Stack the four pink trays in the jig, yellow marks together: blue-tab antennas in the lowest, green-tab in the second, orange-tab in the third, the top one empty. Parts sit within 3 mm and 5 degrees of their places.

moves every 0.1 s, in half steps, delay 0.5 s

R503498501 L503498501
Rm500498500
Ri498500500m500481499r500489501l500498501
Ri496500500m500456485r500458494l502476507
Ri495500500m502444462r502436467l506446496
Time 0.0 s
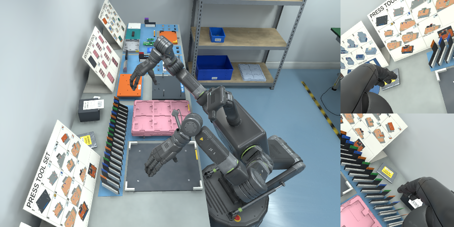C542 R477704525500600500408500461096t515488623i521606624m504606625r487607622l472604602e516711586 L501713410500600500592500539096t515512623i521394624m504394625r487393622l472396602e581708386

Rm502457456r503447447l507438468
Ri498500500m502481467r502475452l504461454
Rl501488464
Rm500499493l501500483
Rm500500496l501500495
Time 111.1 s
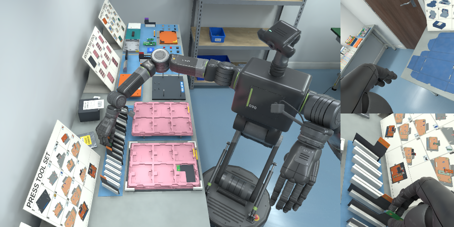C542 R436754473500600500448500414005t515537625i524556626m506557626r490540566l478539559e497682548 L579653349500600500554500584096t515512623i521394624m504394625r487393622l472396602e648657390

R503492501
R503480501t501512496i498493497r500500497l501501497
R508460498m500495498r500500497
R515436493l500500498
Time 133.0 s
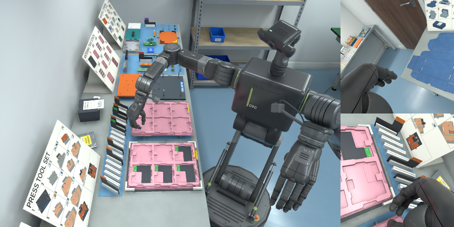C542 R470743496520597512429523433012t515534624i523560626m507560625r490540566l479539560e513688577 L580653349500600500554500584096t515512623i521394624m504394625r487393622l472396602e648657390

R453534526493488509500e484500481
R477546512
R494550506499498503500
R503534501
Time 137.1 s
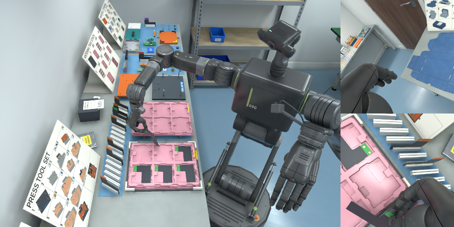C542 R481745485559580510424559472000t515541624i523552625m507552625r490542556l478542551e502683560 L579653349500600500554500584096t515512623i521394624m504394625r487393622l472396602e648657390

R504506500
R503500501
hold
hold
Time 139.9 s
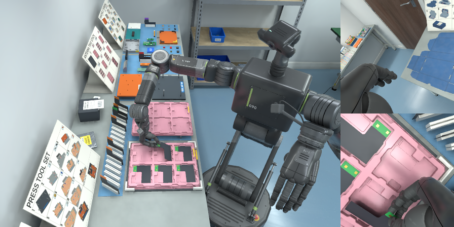C542 R494760477576564505436577493001t515538624i523554625m507554625r490542556l478542551e497683548 L579653349500600500554500584096t515512623i521394624m504394625r487393622l472396602e648657390

R482458501493490511500r500500502l500500502
R487444513491486512500r500500502l500500502
R479432527489478516500t500499500
R458442555487474517500
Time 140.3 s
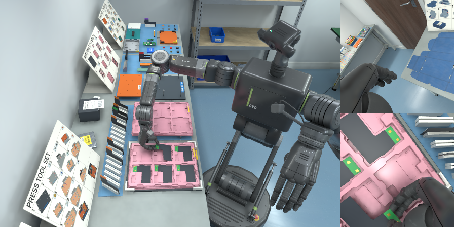C542 R491763477560578517426562476011t515534624i523560625m507560625r490541560l478540554e497683548 L580653349500600500554500584096t515512623i521394624m504394625r487393622l472396602e648657390

R440460578485474518500
R426476594485474518500
R421482598486474520500e551522570
R422486600486474520500e549528562
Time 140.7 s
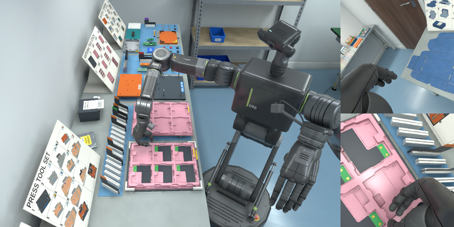C542 R484754478548586517421551464011t515534624i523560625m507560625r490540565l478539558e499682554 L579653349500600500554500584096t515512623i521394624m504394625r487393622l472396602e648657390

R425486601485474518500e544528550
R423484602486474520500
R422484603486474520500
R422486600486474520500
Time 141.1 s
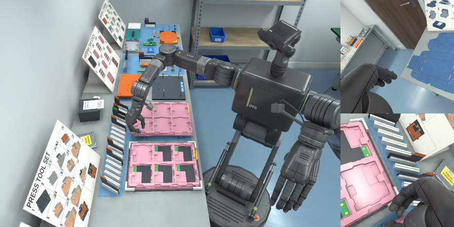C542 R471746493533593515424535445012t515533624i523560625m507560625r490540566l478539559e507685570 L580653349500600500554500584096t515512623i521394624m504394625r487393622l472396602e648657390

R425492596488476519500e503514501
R440510578490480515500e495518491
R457530553493484511500e490512487
R477546528
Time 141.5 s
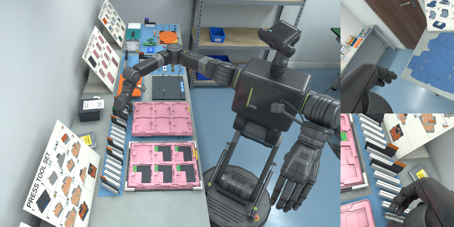C542 R453743514516598509433518428012t515533624i523560625m507560625r490540566l478539559e517690581 L580653349500600500554500584096t515512623i521394624m504394625r487393622l472396602e648657390

R493550509500496504500
R501538502
R504520500
R504508500
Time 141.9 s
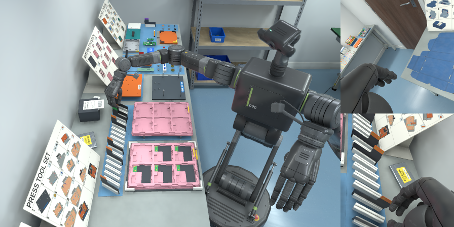C542 R436743534503600501445503417012t515533624i523560625m507560625r490540566l478539559e518693582 L580653349500600500554500584096t515512623i521394624m504394625r487393622l472396602e648657390

hold
R502496499
hold
hold
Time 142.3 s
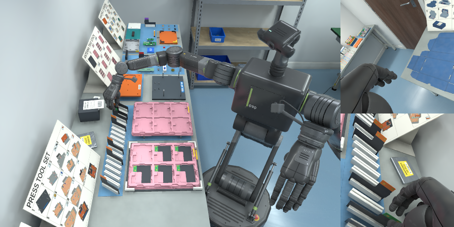C542 R433753538500600500449500414012t515533624i523560625m507560625r490540566l478539559e517694580 L580653349500600500554500584096t515512623i521394624m504394625r487393622l472396602e648657390

hold
Rt500504500i500495500m500495500
hold
Ri500495500
Rt500504500i500494500m500495500
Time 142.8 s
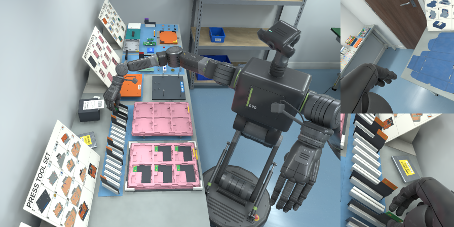C542 R433754538500600500448500414012t515533624i523560625m507560625r490540566l478539559e517694580 L580653349500600500554500584096t515512623i521394624m504394625r487393622l472396602e648657390

Ri500495500m500495500
Rt500503500
Rt500501500m500499500
Rt501504499i499496499m499498499r500500499
Rt501509497i499494498m499496498r500500497l501500498
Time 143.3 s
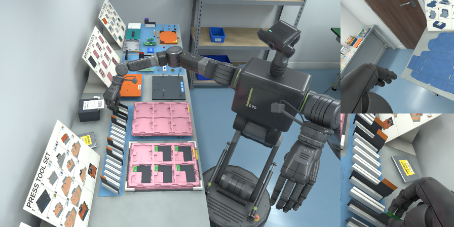C542 R433754538500600500448500414003t515537624i524555626m507555625r490540566l478539559e517694580 L580653349500600500554500584096t515512623i521394624m504394625r487393622l472396602e648657390

Rt501513495i498493497m499494496
R503492501r500500497l501501497
R503482501i498492497m500494497r500500497
R506462499l500500498
R512440493r500500497l500500498
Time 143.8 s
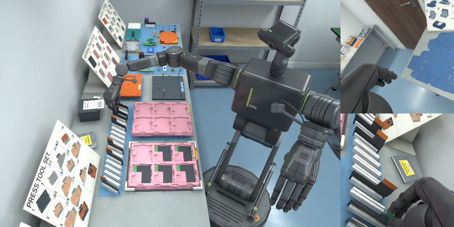C542 R433754538500600500448500414000t515538624i524552626m507552626r490540566l478539559e517694580 L580653349500600500554500584096t515512623i521394624m504394625r487393622l472396602e648657390

R526432482501502497500t501512496l500500498
R544440464503508493500i498494498r500501497l500501498
R555460444507516489500
R555486425511528479500r500501498l500501498e491490493
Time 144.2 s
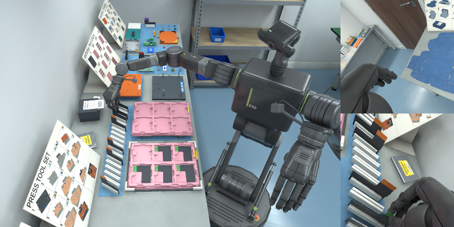C542 R433753538500600500448500414000t515540624i524551626m506551625r490540562l479540556e517694581 L580653349500600500554500584096t515512623i521394624m504394625r487393622l472396602e648657390

R552504411516536472500
R546512405518542468500
R543516404517546466500r500501499l500501499
R544514406519548465500
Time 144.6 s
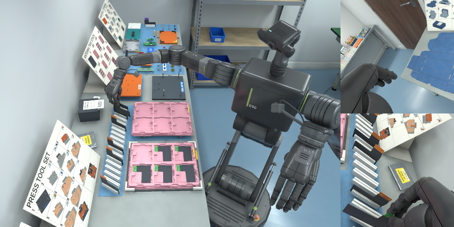C542 R438740534502600501446502416000t515539624i524550626m507551625r490540559l479540554e520693584 L580653349500600500554500584096t515512623i521394624m504394625r487393622l472396602e648657390

R545514408519546465500
R543514409517546466500t502513496r500501499
R544514411518546468500
R544516413518544468500
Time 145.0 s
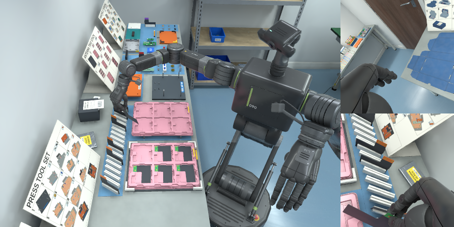C542 R450740517521597509430522432000t515539624i524550626m507551625r490541557l478541552e515689580 L580653349500600500554500584096t515512623i521394624m504394625r487393622l472396602e648657390

R540520423516538472500
R534528436513530478500e476490428
R523530456506518487500
R513524476501508495500
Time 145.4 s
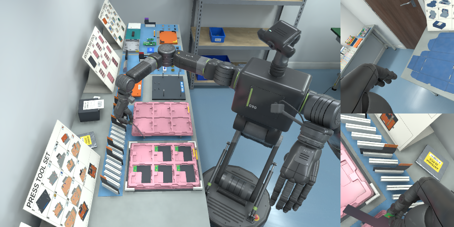C542 R460744496549587509420549464000t515539624i524550626m507551625r490542557l478542551e504683564 L580653349500600500554500584096t515512623i521394624m504394625r487393622l472396602e648657390

R509516492
hold
hold
hold
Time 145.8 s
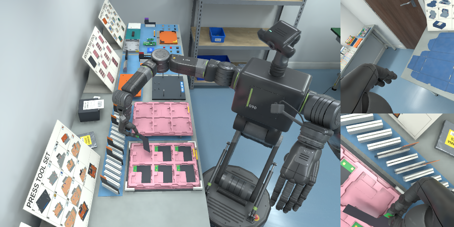C542 R469749479567574503426567493000t515539624i524550626m507551625r490542556l478542551e497681546 L579653349500600500554500584096t515512623i521394624m504394625r487393622l472396602e648657390

R500502500508506502500
R498506501514508503500
R500510500511506503500
R503512501
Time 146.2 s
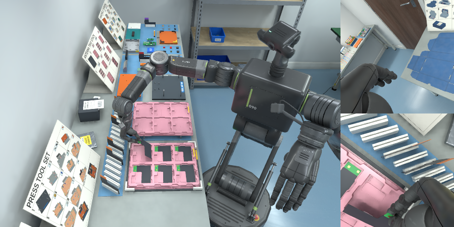C542 R471753476569572501428569496000t515539624i524550626m507551625r490542556l478542551e496681542 L579653349500600500554500584096t515512623i521394624m504394625r487393622l472396602e648657390

R504512502
R502508503
hold
R502498499
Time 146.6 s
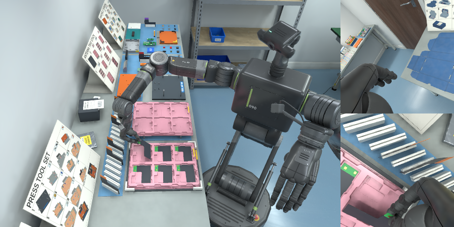C542 R470753476569573503427569502000t515539624i524550626m507551625r490542556l478542551e495681540 L580653349500600500554500584096t515512623i521394624m504394625r487393622l472396602e648657390

hold
hold
R501498502501500497500t501510497i498496499m499495498r500501500
R499500503500500496500t500503499i499499499m500498499r500501500
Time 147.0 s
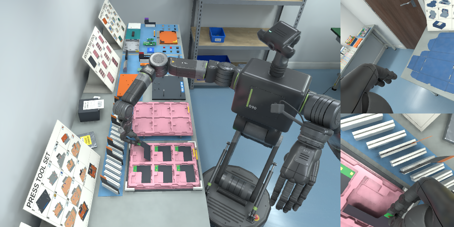C542 R470756476568573503427568504000t515539624i524550626m507551625r490542556l478542551e495682539 L579653349500600500554500584096t515512623i521394624m504394625r487393622l472396602e648657390

R500502500499500494500t500499500i500501500m500501500r500499500
R499504498500498496500t500499500r500499500
R499508498500486504500t500499500i502506502m500502500
R500514500499474517500t501499500i501507502m500503500
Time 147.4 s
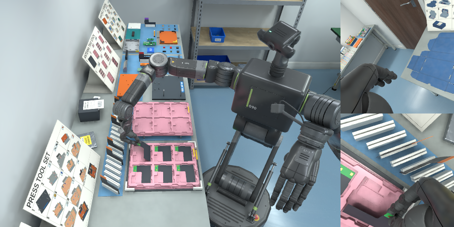C542 R470757476568573503427568504000t515539624i524550626m507551625r490542556l478542551e495682539 L579653349500600500554500584096t515512623i521394624m504394625r487393622l472396602e648657390

R500518500497468525500t501495499i501510500m500507499r500500501l500499501
R494516501493468527500t500494500i499509500m500507500r500498503l500500503
R471500501491476528500t500497500i500509500m499505500r500499506l500499504
R452486501492484530500i500504499l501498506
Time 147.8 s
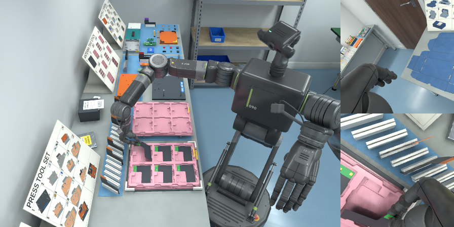C542 R469758476571570504430571504000t514537625i523549625m507553626r490542556l478542551e495682537 L579653349500600500554500584096t515512623i521394624m504394625r487393622l472396602e648657390

R462474499495488526500t500501500i500500499r500500503l501498503
R487468498499490522500t500501500r500500502
R501452502500488528500r500500502l500500502
R507438508501482537500
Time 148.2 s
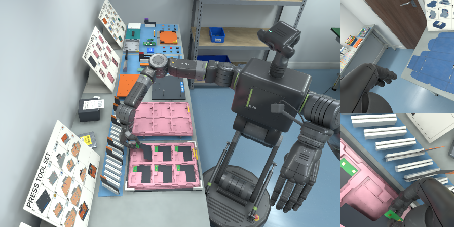C542 R468762476557580516421559486009t515533624i524557626m507558625r490541557l478542552e495683539 L580653349500600500554500584096t515512623i521394624m504394625r487393622l472396602e648657390

R512432516502480543500r500500502
R518438522503482540500r500500502
R517454520502486531500l501499501
R511470514502490520500
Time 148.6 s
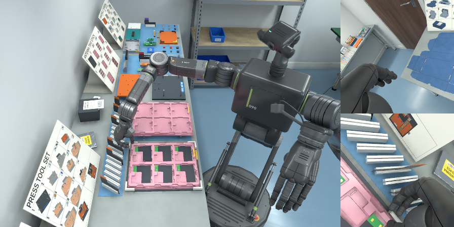C542 R459758476539590518413543476013t515533624i524561625m506560625r490540562l479540557e496682543 L579653349500600500554500584096t515512623i521394624m504394625r487393622l472396602e648657390

R507486508
R504496502501498502500
hold
hold
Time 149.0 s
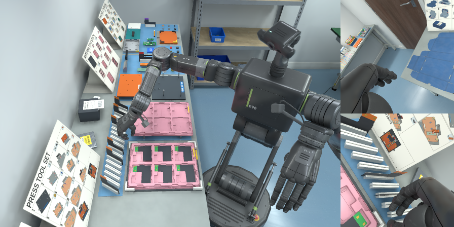C542 R460745479509597522408517464012t515533624i524560625m506560625r490540565l478540559e499681553 L580653349500600500554500584096t515512623i521394624m504394625r487393622l472396602e648657390

R503496501
hold
Rt504502500i501505501m500501500
Rt527513496i503526502m500512504r500499507l500500501
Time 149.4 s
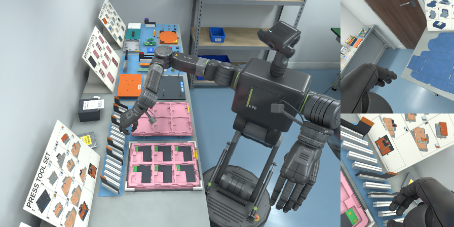C542 R461742481499597523409509460012t515533624i524560625m506560625r490540566l479539560e501682557 L579653349500600500554500584096t515512623i521394624m504394625r487393622l472396602e647657390

Rt545530484i504557492m501548504r498507532l499500514
Rt546546469i503566481m499576489r493547553l492521540
Rt522554458i500556472m498574476r491592534l483564538
Rt499545462i499530478r492593504l482578514
Rt492525478r499559482l486560490
Rt491510492i500505494m499508492r501519487l496525486
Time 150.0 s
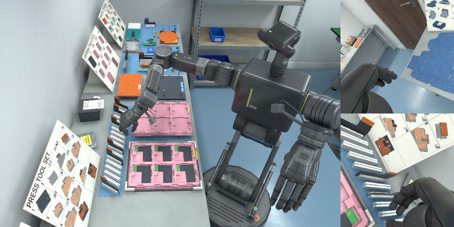C542 R461742481499597524409509459015t522536624i525567627m506563626r491540567l479539560e500682557 L580653349500600500554500584096t515512623i521394624m504394625r487393622l472396602e647657390

Rt493504499i500504496r501509491l500508493
R507500503498496501500m500503496l500505495
R510504505497490499500i500503496l500505496
R516512511496478498500i500502497
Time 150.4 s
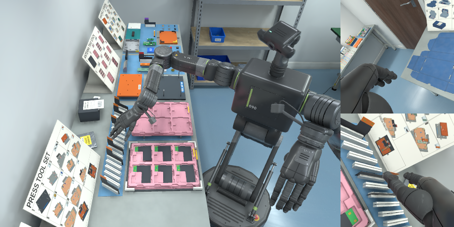C542 R461742481499597524409509459035t567593582i527639602m505645610r481620616l464593604e500682557 L580653349500600500554500584096t515512623i521394624m504394625r487393622l472396602e647657390

R524520521495464496500i500501499l500501499
R530526526493452492500t501500500l500501499
R534528529491448493500i500499501l500500499
R534530529491446493500i500500499l500499500
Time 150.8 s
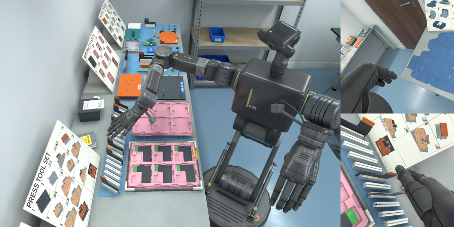C542 R461742481499597523409509458029t557603575i527643598m504653603r482643599l460619588e501682558 L579653349500600500554500584096t515512623i521394624m504394625r487393622l472396602e647657390

R535532528490444492500t498501500i500501499l500500499
R534532526490444492500t499500500i500500499e537512543
R533532527490446492500i500499501e529512534
R534534529490444492500t501500500e525512527
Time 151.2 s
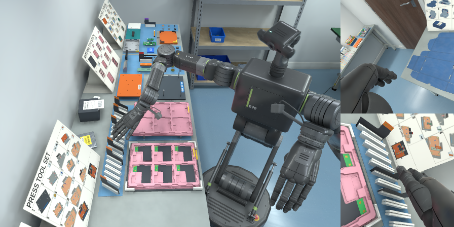C542 R465747485497598519423510437030t556604575i527645596m504653602r482645598l460622587e506685567 L580653349500600500554500584096t515512623i521394624m504394625r487393622l472396602e647657390

R534534529491446493500t501500500
R528534523491452493500
R521538520494460494500
R514538512496472498500t501500500
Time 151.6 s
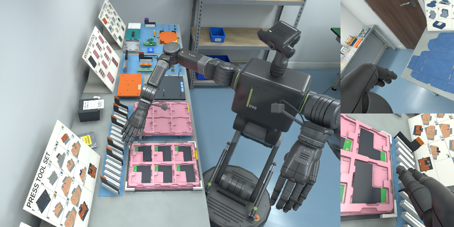C542 R472754490496599511455508411030t556604575i527645595m504653602r482645598l460622585e513687578 L580653349500600500554500584096t515512623i521394624m504394625r487393622l472396602e647657390

R509536507497486499500
R507528503t499500500
R503516501t497501500e489492490
R503508501
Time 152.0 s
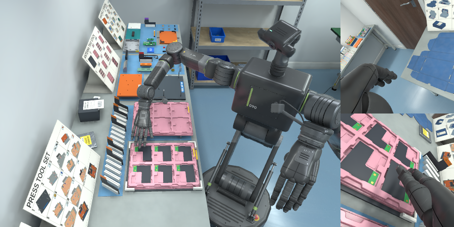C542 R479762496498600503493503400030t556604575i527643597m504653602r482645598l460623585e517689582 L580653349500600500554500584096t515512623i521394624m504394625r487393622l472396602e648657390

Rt496502500
Rt501500500
hold
hold
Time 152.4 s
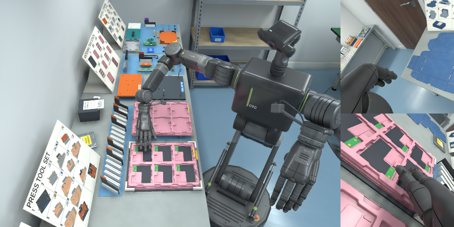C542 R481770498499600501506501400030t558603574i527643597m504653602r482645598l460623585e516690580 L580653349500600500554500584096t515512623i521394624m504394625r487393622l472396602e648657390

Rm500499501
Rm499499501
hold
Rm499499501
Rm500499501
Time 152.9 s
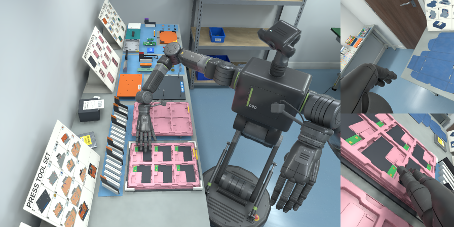C542 R481771498499600501506501400029t556604574i527643597m504653602r482645598l460623585e515689579 L580653349500600500554500584096t515512623i521394624m504394625r487393622l472396602e648657390

Rm500499501
Rm500499501
Rm500499501
Rm500499501
Rm500499501
Rm500499501
Rm500499501
Rm500499501
Rm500499501
R499496498m500499501
R497496499m500499501
R497498499m500499501
Rm500499501
R502498499500498500500m500499501
hold
Rm500499501
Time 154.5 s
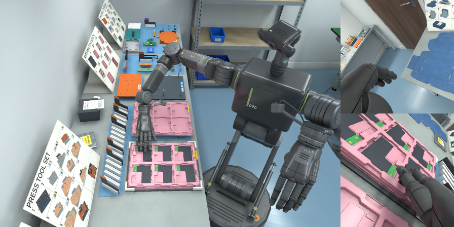C542 R481771498499600501506501400027t556604574i527643597m504649606r482645598l460623585e515689579 L580653349500600500554500584096t515512623i521394624m504394625r487393622l472396602e648657390

R500494500
R498478501
R490458503
R472438512
